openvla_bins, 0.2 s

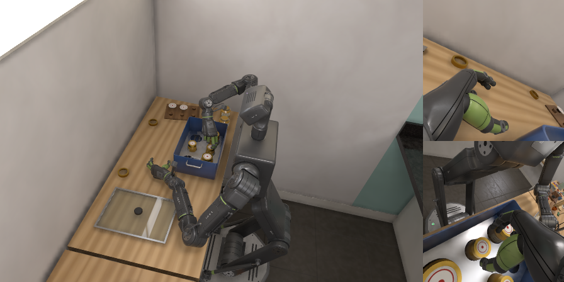R 0 7 1803, -8 73 67, 30 66 -69, 62, tips 15 8 124, 23 86 126, 6 86 125, -10 40 66, -21 39 59. L -277 110 1736, -2 -42 91, 100 8 6, 76, tips 15 -1 124, 23 -92 126, 6 -93 125, -10 -40 66, -22 -39 60. Base. Camera 1348, 9 -73 -68

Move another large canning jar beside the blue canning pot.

130 109 111 128 128 128 166 128 128 128 128 128 128 128 128 128 128 128 128 128 128 128 128 128 128 128 128 128 203 128 128 128 128 128 128 128 128 128 128 128 128 128 128 128 128 128 128
